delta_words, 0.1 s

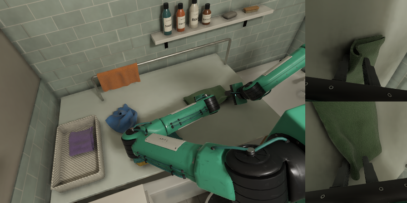R 340 791 706, -26 76 60, -15 -65 75, 27. L 158 789 647, -11 77 63, -29 -63 72, 27. Base. Camera 820, -10 74 67, 99 13 0

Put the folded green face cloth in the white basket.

R left 1 up 2 away 3 tipaway 0 open 5 L left 1 up 2 away 3 tipaway 0 open 5 B500500500
